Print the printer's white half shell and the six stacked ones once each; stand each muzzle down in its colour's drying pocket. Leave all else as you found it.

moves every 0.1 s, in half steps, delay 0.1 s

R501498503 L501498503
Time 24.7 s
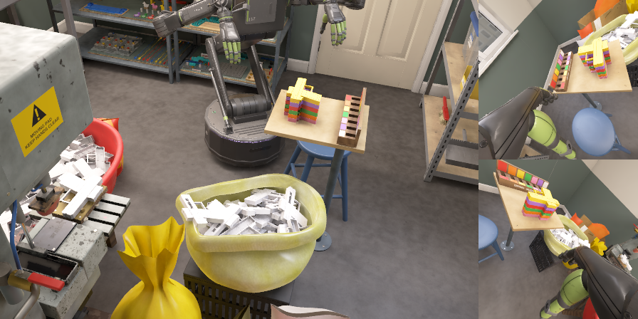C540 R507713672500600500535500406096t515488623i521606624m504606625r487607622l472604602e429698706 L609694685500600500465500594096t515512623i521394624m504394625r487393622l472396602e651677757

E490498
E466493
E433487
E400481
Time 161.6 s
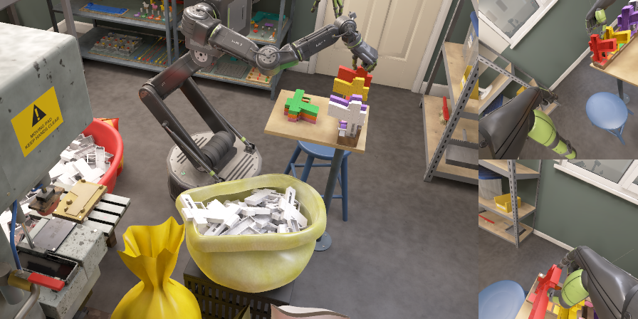C540 R634698624506596529597501474025t515519624i516574625m506545563r490543556l478542550e538680596 L608680715500600500412499548096t515512623i521394624m504394625r487393622l472396602e565660794

R500500510493500502500
R500502510494500501500
R498504510494500501500
R498506510494498501500
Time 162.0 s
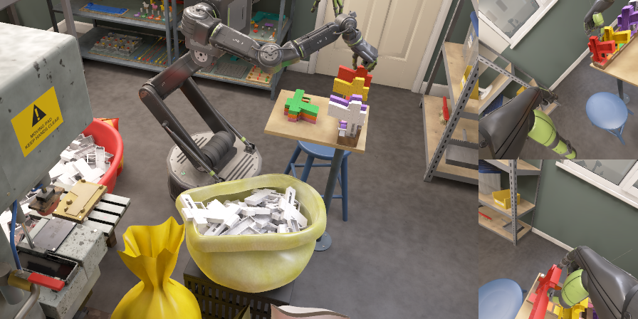C540 R635699626505597524597501474025t515519624i516574625m506545563r490543556l478542550e540679598 L608680715500600500412499548096t515512623i521394624m504394625r487393622l472396602e565660794

R498506508494500501500
R497506505496500499500
R497506505496500499500e500498500
R497508505e499496498
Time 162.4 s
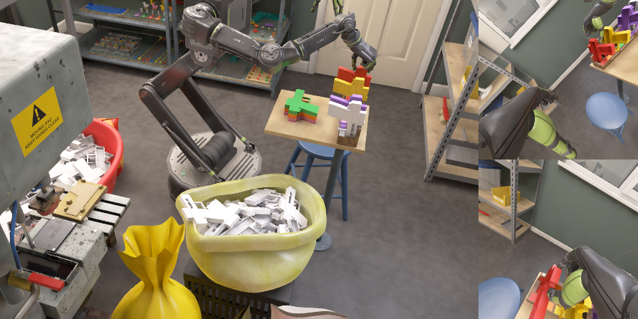C540 R635701628505598520597500474025t515519624i516574625m506545563r490543556l478542550e540679599 L608680715500600500412499548096t515512623i521394624m504394625r487393622l472396602e565660794

R497506503498500500500
hold
hold
Rt501510498i500490498
Rt500504500i500496500
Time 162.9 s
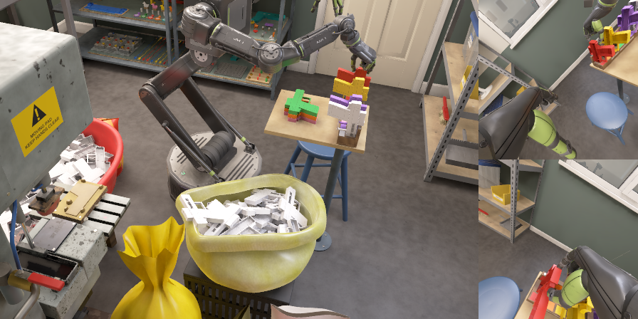C540 R635702629505598519597500474025t515519624i516574625m506545563r490543556l478542550e540679599 L608680715500600500412499548096t515512623i521394624m504394625r487393622l472396602e565660794

Rt500499500i500501500
Rt500497500i501503500
Rt500496500i501504500
Rt500493500i500507500m500499504r500498504l501498502
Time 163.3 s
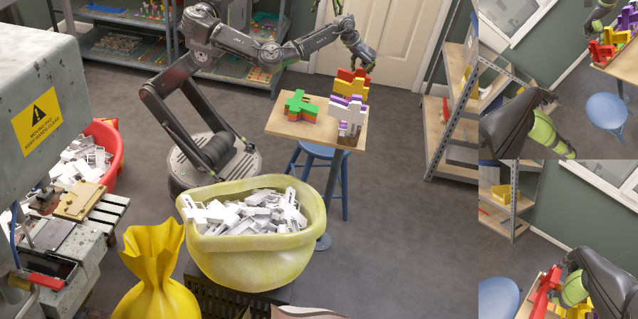C540 R635702629505598519597500474029t515516624i515576626m506545563r490543556l478542550e540679599 L608680715500600500412499548096t515512623i521394624m504394625r487393622l472396602e565660794

Rt500496500m500499506r500499503l501498505
Ri499503500m500500506r500498507l500499504
Rm500500506r500499504l500499506
R496488501m500500505r500500504
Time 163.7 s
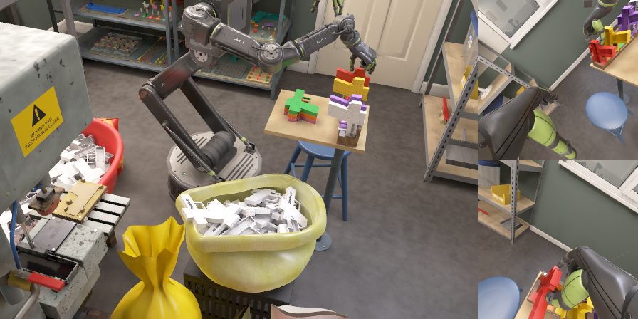C540 R635702629505598519597500474036t515512624i515582626m506544569r490541561l478540555e540679599 L608680715500600500412499548096t515512623i521394624m504394625r487393622l472396602e565660794

R494476501m500500504r500500502l501500504
R489462501501494504500m500500502r500500502
R484450500501484513500e507446498
R475452500501470523500r500499501e510422500
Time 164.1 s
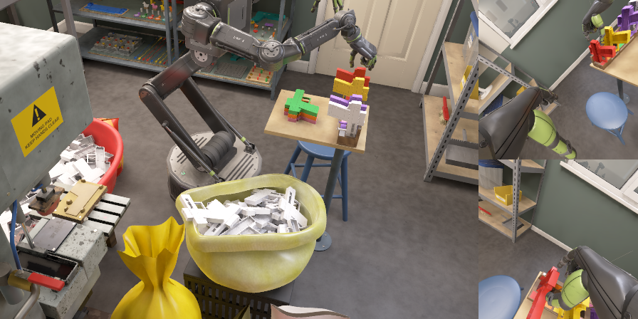C540 R633696629502598519597503478036t515512624i515582626m506544574r490541564l479539559e541677599 L608680715500600500412499548096t515512623i521394624m504394625r487393622l472396602e565660794

R467460498501460529500r500499501e511418507
R458468496508450525500e501436502 Le502500500
R450474492517444516500r500500501e498464491
R444484486523442506500
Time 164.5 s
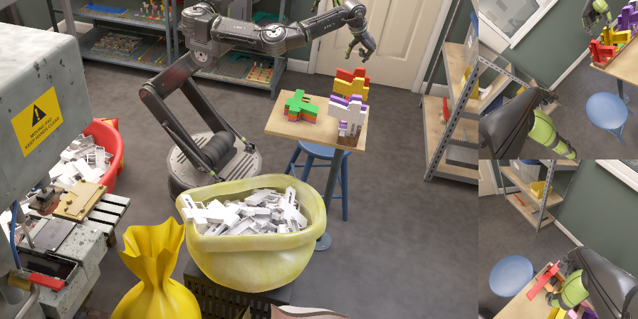C540 R625689629478596519597521510036t515512624i515582626m506544574r490540566l479539560e542661599 L608680715500600500412499548096t515512623i521394624m504394625r487393622l472396602e565660794

R438490485528442495500
R433494481529444482500
R427498478529448474500
R425504477530450468500
